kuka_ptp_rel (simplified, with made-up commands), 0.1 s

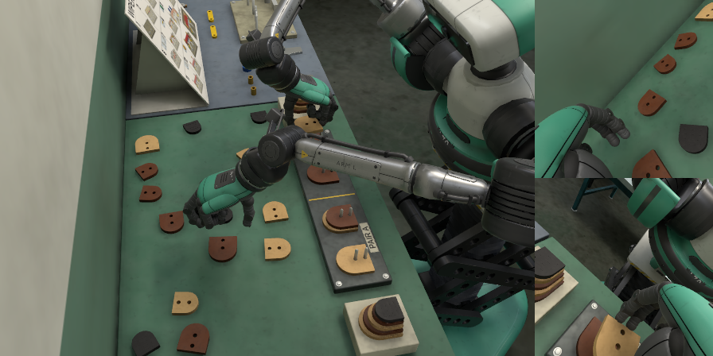R joints 150 30 -125 97 -27 102 49, 413 -128 951, 0 -1 -100, -100 -5 0, 52, tips 15 12 124, 24 78 126, 6 78 126, -10 41 61, -22 40 55. L joints 143 32 -122 91 99 -48 38, 641 82 941, 1 0 -100, -94 34 -1, 67, tips 15 -6 124, 24 -88 125, 6 -87 125, -10 -41 66, -21 -39 59. Torso joints 130. Camera 711 658 1624, -18 -68 -71, -96 27 -1

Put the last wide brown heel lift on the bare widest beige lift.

R: PTP_REL {A1 -0.64, A2 1.66, A3 0.80, A4 1.65, A5 -0.48, A6 -1.29, A7 2.93}
R: GRIP(37.2)
L: PTP_REL {A1 -0.79, A2 -0.72, A3 -0.96, A4 0.24, A5 -1.91, A6 0.91, A7 2.80}
